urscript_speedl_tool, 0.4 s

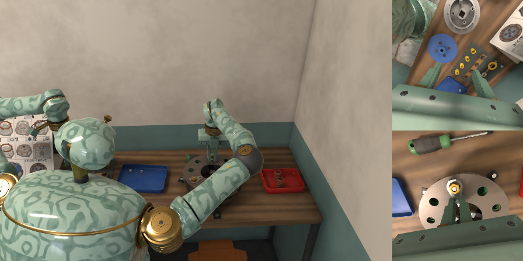R 77 875 1145, 0 100 -1, 100 0 6, 10. L -435 786 1026, 0 100 0, -41 0 91, 66. Base. Camera 991, 1 55 84, 100 -2 0

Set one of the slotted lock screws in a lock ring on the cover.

speedl(in_tool([-0.001, 0.000, 0.008, 0.00, 0.00, 0.00]), a=5) # right
rq_move(238) # right
speedl(in_tool([0.000, 0.000, 0.000, 0.00, 0.00, 0.00]), a=5) # left
rq_move(101) # left
set_base([0.000, 0.000, 0.000])
